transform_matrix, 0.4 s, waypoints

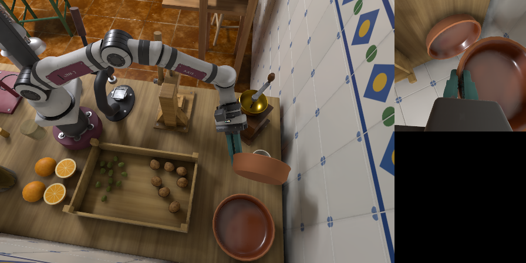R 546 -272 180, 6 -83 -56, 81 -28 51, 6. Camera 395 -472 805, 7 45 -89, 99 -13 1
matrix: 0.580 0.812 0.063 0.546 0.488 -0.284 -0.825 -0.272 -0.653 0.509 -0.561 0.180; gripper: 0.006

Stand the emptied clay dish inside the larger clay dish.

matrix: 0.855 0.512 0.085 0.541 0.408 -0.561 -0.720 -0.302 -0.321 0.650 -0.689 0.168; gripper: 0.000
